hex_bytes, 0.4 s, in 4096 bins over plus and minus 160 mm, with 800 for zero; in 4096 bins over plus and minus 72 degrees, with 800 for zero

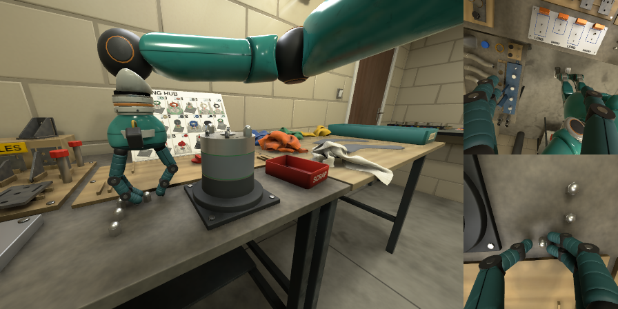R -165 149 276, 0 100 0, -87 0 -49, 22, tips 0 -22 145, 12 19 147, -12 17 147. L -460 -243 -172, 0 100 0, 77 0 64, 126, tips 0 75 145, 12 -74 147, -12 -74 147. Base. Head -40 15. Camera 1020, 0 26 97, 100 0 0

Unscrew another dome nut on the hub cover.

8287964EE7FF7FEB06DE780081D8048007EF8058007EA7FA800800800800800800000800800800800800800800800800800800800800800
